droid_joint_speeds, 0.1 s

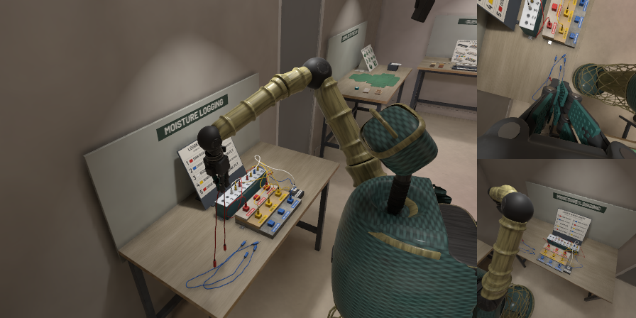R joints 149 21 47 105 -43 -81 -20, 636 -73 466, -5 -20 -98, -96 27 -1, 3. Torso joints 732. Base. Camera 228 808 1166, 31 -80 -52, -94 -33 -5

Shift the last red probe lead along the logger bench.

[-0.06, -0.03, -0.01, -0.07, -0.01, -0.01, -0.04, 1.00, 0.000, 0.000, 0.000, 0.00]
